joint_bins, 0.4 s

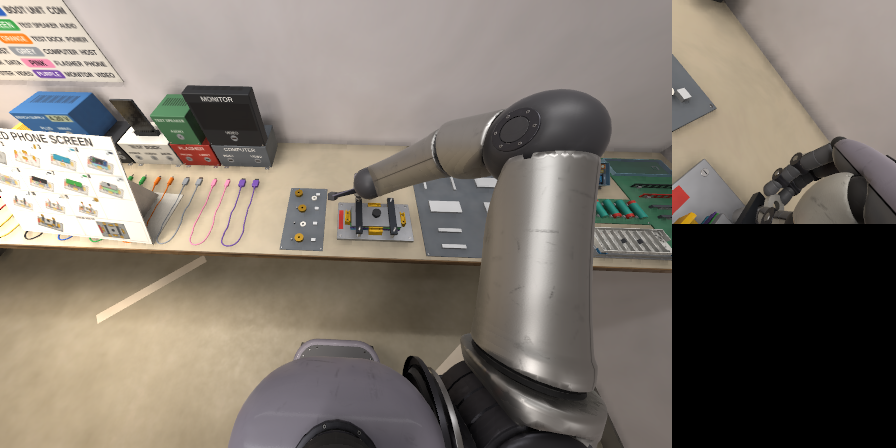R joints 126 8 26 102 60 30 -68, 561 -47 63, 5 -2 -100, 100 0 5, 9, tips 12 28 104, 20 48 105, 5 52 105, -8 36 47. Torso joints 764. Base. Head 2 58. Camera 120 2 598, 53 2 -85, 4 -100 0

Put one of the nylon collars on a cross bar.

126 128 128 128 126 129 130 0 128 128 128 128 128 128 128 128 128 128 128 128 128 128 128 128 128 128
